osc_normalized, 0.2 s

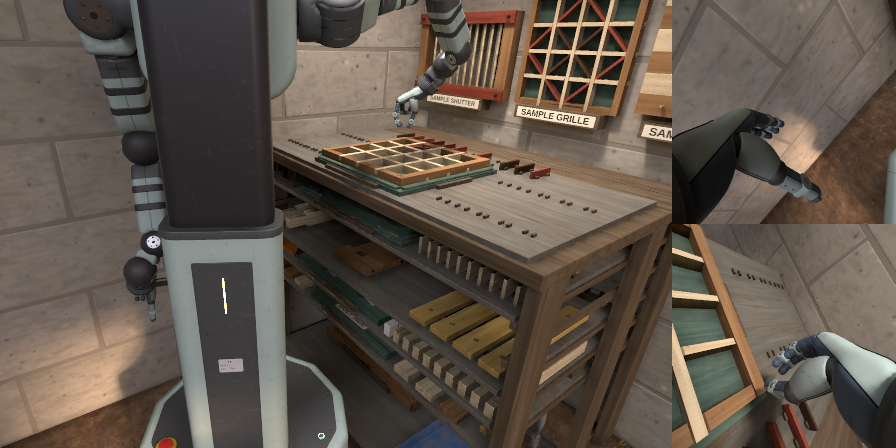R 449 -470 923, 2 2 -100, 58 81 3, 16, tips 13 25 105, 20 54 105, 6 53 106, -8 34 55. L 155 257 490, 7 3 -100, -90 -42 -8, 81, tips 13 10 103, 18 -89 104, 3 -89 105, -11 -90 102. Base. Camera -823 -126 1150, 91 -10 -40, -10 -99 3

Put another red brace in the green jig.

[0.138, -0.173, -0.009, -0.012, 0.029, -0.207, 0.60, 0.000, 0.000, 0.000, 0.000, 0.000, 0.000, 0.000, 0.000, 0.000, 0.000, 0.000, 0.000, 0.000, 0.000, 0.000, 0.000, 0.000, 0.000, -1.00, 0.000, 0.000, 0.000, 0.000, 0.000, 0.000, 0.000, 0.000, 0.000, 0.000, 0.000, 0.000, 0.000, 0.000, 0.000]
